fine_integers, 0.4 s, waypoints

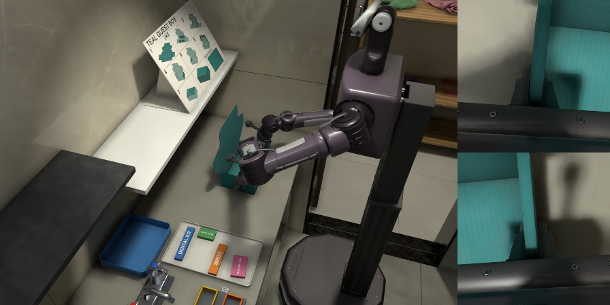R 486 -127 20, 36 0 -93, 1 -100 0, 10. L 483 103 21, 37 1 -93, 3 -100 0, 10. Base. Camera 53 1225 1276, 29 -69 -66, -93 -37 -2
48553,-12694,2011,30891,132,5709,958,48280,10305,2103,-30828,-433,-5831,971,0,0,0

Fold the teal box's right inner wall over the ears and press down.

47921,-12579,1565,30891,142,5858,817,47651,10311,1822,-30845,-422,-5968,827,-18,-31,-5
